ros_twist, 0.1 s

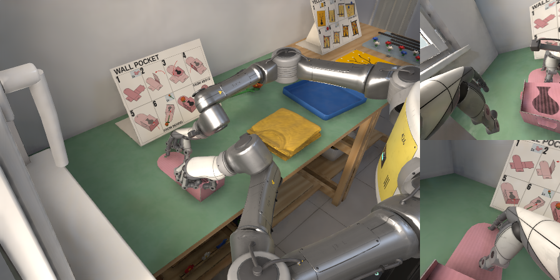R 766 -45 19, 15 30 -94, 88 -47 -1, 48, tips 11 7 134, 16 95 136, 6 47 81, -11 43 71. L 624 151 132, 23 -11 -97, -95 -24 -20, 31, tips 14 -18 123, 16 -83 124, 6 -47 80, -11 -43 72. Base. Camera 381 790 858, 23 -74 -64, -95 -31 2

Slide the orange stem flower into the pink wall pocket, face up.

right_twist: {linear: {x: -0.006, y: -0.008, z: 0.145}, angular: {x: 0.00, y: 0.00, z: 0.00}}
right_gripper: {position: 0.048}
right_thumb: {thumb_x: 0.000, thumb_y: 0.000, thumb_z: 0.000}
right_index: {index_x: 0.000, index_y: 0.016, index_z: 0.010}
right_middle: {middle_x: 0.000, middle_y: 0.000, middle_z: 0.000}
right_ring: {ring_x: 0.000, ring_y: 0.000, ring_z: 0.000}
left_twist: {linear: {x: 0.010, y: 0.059, z: 0.048}, angular: {x: 0.00, y: 0.00, z: 0.00}}
left_gripper: {position: 0.031}
left_thumb: {thumb_x: 0.000, thumb_y: 0.000, thumb_z: 0.000}
left_index: {index_x: 0.000, index_y: 0.000, index_z: 0.000}
left_middle: {middle_x: 0.000, middle_y: 0.000, middle_z: 0.000}
left_ring: {ring_x: 0.000, ring_y: 0.000, ring_z: 0.000}
cmd_vel: {linear: {x: 0.000, y: 0.000}, angular: {z: 0.00}}
